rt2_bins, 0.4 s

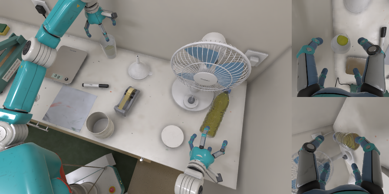R 720 -71 978, 81 44 -40, -59 65 -48, 100, tips 0 -59 125, 55 0 125, 0 55 125, -54 0 126. L 541 564 1068, 10 10 -99, 3 -99 -10, 110, tips 0 62 123, 62 0 123, 0 -62 123, -62 0 123. Camera 453 -73 1660, 18 37 -91, 89 -45 -1

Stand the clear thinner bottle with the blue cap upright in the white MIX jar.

0 122 127 112 101 98 148 21 128 128 128 128 128 128 128 128 128 128 128 128 128 128 128 128 128 128 32 128 128 128 128 128 128 128 128 128 128 128 128
